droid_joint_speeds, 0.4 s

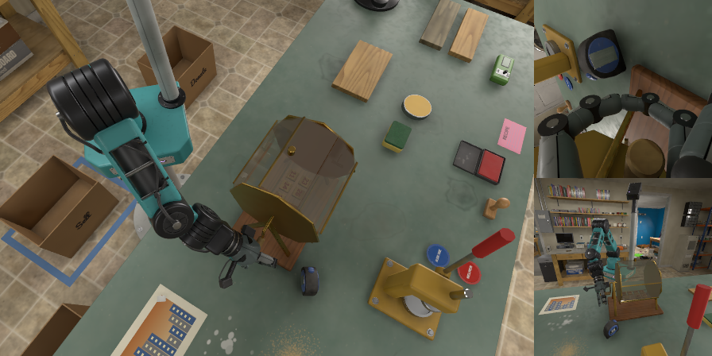R joints -21 43 105 -25 -7 153, 543 337 88, 39 60 -69, -42 -55 -72, 0, tips 0 -8 108, 19 80 114, 0 3 109, -19 79 114. Camera 660 259 875, -40 15 -90, 26 96 5

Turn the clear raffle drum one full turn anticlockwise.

[-0.09, 0.11, -0.47, 0.07, 0.30, 0.22, 1.00, 0.000, 0.000, 0.000, 0.000, 0.006, -0.005, 0.000, 0.000, 0.000, 0.000, -0.002, 0.002]
